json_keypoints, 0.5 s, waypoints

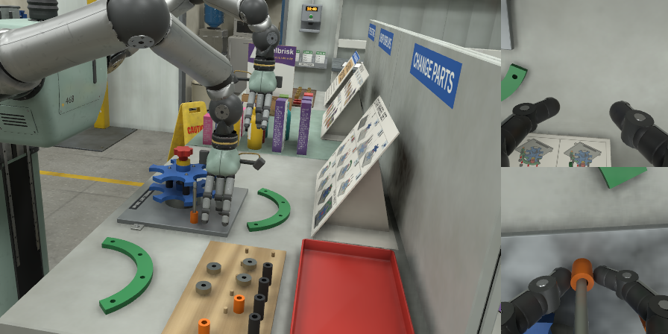R 499 -36 35, 1 -2 -100, 2 -100 2, 16, tips 0 -19 144, 23 78 145, 0 15 146, -23 79 145. L 539 267 174, 0 -1 -100, 0 100 -1, 41, tips 0 30 145, 23 -102 129, 0 -28 146, -23 -100 131. Base. Camera 704 -1021 495, -13 93 -34, 98 16 6
{"right": {"points": [498.7, -34.2, 154.9, 499.0, -18.2, 34.7, 499.7, -54.1, 35.3], "thumb": [0.0, -19.0, 144.4], "index": [23.0, 78.1, 145.0], "middle": [0.0, 14.6, 146.2], "ring": [-23.0, 79.0, 144.9]}, "left": {"points": [538.9, 268.2, 294.4, 538.8, 297.0, 174.1, 539.0, 236.5, 174.8], "thumb": [0.0, 30.2, 144.9], "index": [23.0, -102.1, 129.4], "middle": [0.0, -28.1, 146.4], "ring": [-23.0, -100.5, 131.1]}, "base": [0.0, 0.0, 0.000]}

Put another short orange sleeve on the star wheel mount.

{"right": {"points": [498.8, -34.1, 154.9, 499.1, -13.6, 34.6, 500.0, -58.5, 35.3], "thumb": [0.0, -22.5, 144.4], "index": [23.0, 91.1, 138.0], "middle": [0.0, 20.8, 146.2], "ring": [-23.0, 92.5, 136.8]}, "left": {"points": [539.8, 267.3, 294.3, 538.9, 297.6, 174.2, 538.9, 236.3, 174.4], "thumb": [0.0, 29.5, 144.7], "index": [23.0, -101.5, 129.7], "middle": [0.0, -28.4, 146.3], "ring": [-23.0, -103.6, 128.0]}, "base": [-0.2, 0.4, 0.000]}
